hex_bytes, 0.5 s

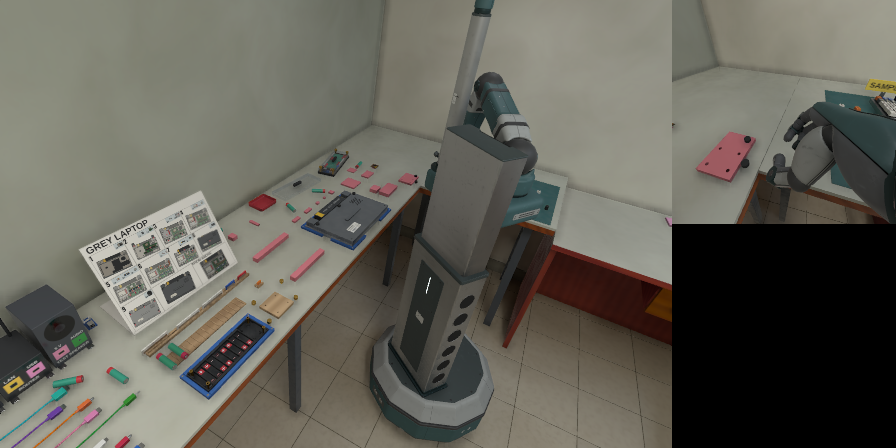R 521 856 1652, -50 79 36, 59 -1 81, 13, tips 17 27 107, 17 67 108, 6 44 74. Base. Camera 1737, 3 58 81, 100 -5 0

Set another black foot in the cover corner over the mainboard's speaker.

7DA7EE8BB804856827DC1800800800800800800800800800800800800
